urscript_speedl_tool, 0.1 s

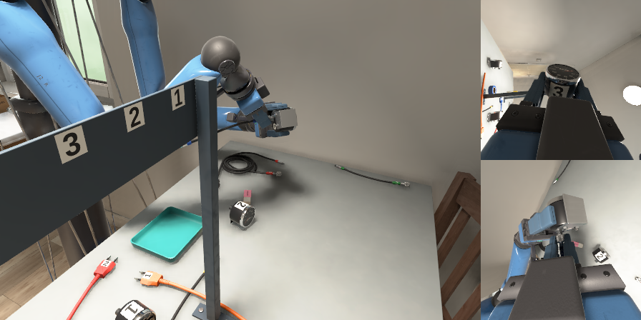R 62 282 733, 44 75 50, 32 39 -86, 15. L 108 286 739, 34 -34 -88, -13 -94 32, 56. Base. Camera 558, 1 48 88, 100 -2 0

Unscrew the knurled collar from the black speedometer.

speedl(in_tool([-0.003, 0.002, 0.002, -1.48, -0.01, -1.04]), a=5) # right
rq_move(255) # right
speedl(in_tool([0.000, 0.000, 0.000, 0.00, 0.00, 0.00]), a=5) # left
rq_move(128) # left
set_base([0.000, 0.000, 0.00])
